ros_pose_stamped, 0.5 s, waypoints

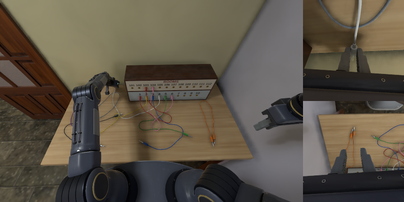R 240 -390 382, 11 1 -99, -10 99 0, 29. L 774 298 37, 50 -9 -86, 18 98 0, 12. Base. Head 0 52. Camera 48 0 772, 61 0 -79, 0 -100 0
right_pose: {position: {x: 0.2397, y: -0.3901, z: 0.3824}, orientation: {x: -0.051, y: 0.997, z: 0.001, w: 0.053}}
right_gripper: {position: 0.0287}
left_pose: {position: {x: 0.7739, y: 0.2978, z: 0.0374}, orientation: {x: 0.088, y: 0.961, z: -0.023, w: 0.261}}
left_gripper: {position: 0.0125}
base: {forward: 0.0000, left: 0.0000, turn_left: 0.000}
head: {pan: 0.001, tilt: 0.909}

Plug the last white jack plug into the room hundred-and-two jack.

right_pose: {position: {x: 0.2390, y: -0.3902, z: 0.3825}, orientation: {x: -0.051, y: 0.997, z: 0.002, w: 0.054}}
left_pose: {position: {x: 0.6796, y: 0.2830, z: 0.0866}, orientation: {x: 0.089, y: 0.961, z: -0.024, w: 0.259}}
left_gripper: {position: 0.0004}
base: {forward: -0.0001, left: 0.0000, turn_left: 0.000}
